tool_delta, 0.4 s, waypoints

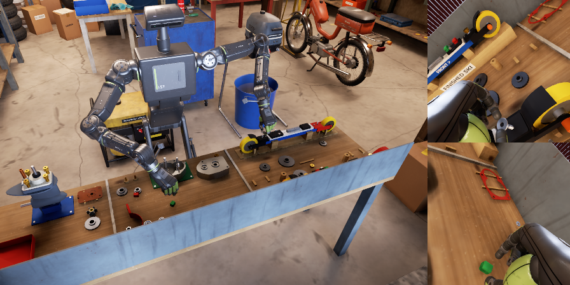R -183 1017 887, 0 100 0, 89 0 -45, 17, tips 15 24 124, 15 69 125, 6 44 74, -10 40 66, -21 39 59. L 282 972 1265, 0 100 1, -36 -1 93, 8, tips 17 -27 107, 19 -57 109, 6 -44 65, -10 -42 58, -22 -41 52. Base. Camera 1089, 1 64 77, 100 -1 0

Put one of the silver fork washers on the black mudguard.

R500499500500500500501t500500500i500500500m500500500r499500500l500500500 L501501512500500500492t500497498i500505497m500500500r500500500l500500500 B500500500
